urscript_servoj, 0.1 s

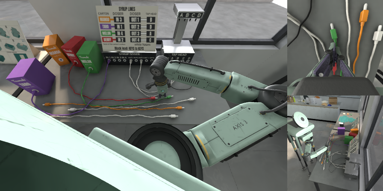R joints 51 99 -90 135 90 -94 146, 573 52 30, 9 -20 -98, -88 -47 1, 0. Torso joints 612. Base. Head 24 57. Camera 220 28 548, 50 22 -84, 41 -91 0
servoj([0.8838, 1.7256, -1.5693, 2.3608, 1.5668, -1.6486, 2.5567])
rq_move(255)
set_torso([0.612])
set_base([0.000, 0.000, 0.0000])
set_head([0.4191, 0.9929])

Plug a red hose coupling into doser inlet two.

servoj([0.8798, 1.7167, -1.5860, 2.3629, 1.5489, -1.6429, 2.5627])
rq_move(254)
set_base([0.000, 0.000, 0.0004])
set_head([0.4211, 0.9907])
